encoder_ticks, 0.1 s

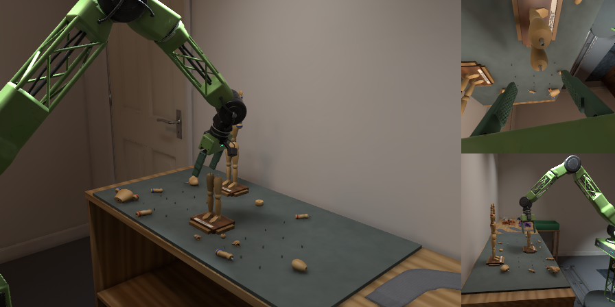R joints 6 38 99 28 55 50, 842 10 1028, -11 40 -91, -96 -27 0, 85. Torso joints 662. Base. Camera -25 -1084 1487, 64 71 -28, 75 -67 1
2116,2485,3171,2362,2679,2617,85,662,0,0,2048

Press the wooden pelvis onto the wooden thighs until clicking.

2116,2486,3171,2361,2678,2618,85,662,-1,48,2048
